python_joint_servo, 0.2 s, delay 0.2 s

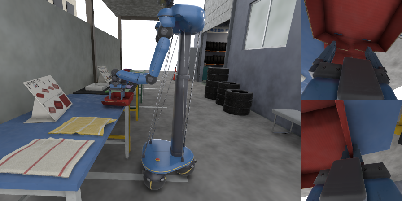R joints -9 4 91 -4 -96 12, 456 -168 829, 0 -6 -100, -6 -100 6, 14. L joints -15 9 93 0 -102 -78, 478 110 874, 1 0 -100, -100 4 -1, 92. Torso joints 752. Base. Camera 196 1505 1232, -2 -97 -26, -100 1 3
right.servo_j([-0.160, 0.073, 1.594, -0.063, -1.677, 0.213])
right.gripper.move(0.014)
left.servo_j([-0.258, 0.164, 1.624, 0.001, -1.783, -1.354])
left.gripper.move(0.092)
torso.move(0.752)
base.move(0.000, 0.000, 0.000)

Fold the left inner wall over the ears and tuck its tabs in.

right.servo_j([-0.163, 0.083, 1.531, -0.078, -1.637, 0.210])
right.gripper.move(0.000)
left.servo_j([-0.259, 0.164, 1.603, 0.003, -1.767, -1.350])
left.gripper.move(0.094)
torso.move(0.750)
